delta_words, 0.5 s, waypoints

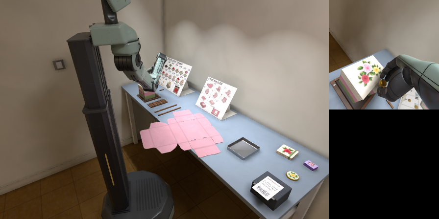R -150 675 1691, 1 100 0, -75 1 66, 27, tips 19 33 148, 31 79 149, 8 79 149, -13 49 80. Base. Camera 824, -2 50 86, 100 5 0

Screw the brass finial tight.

R up 1 away 1 ccw 32 tipleft 1 open 1t500500500i500501500m500500500r500500500 B500500500
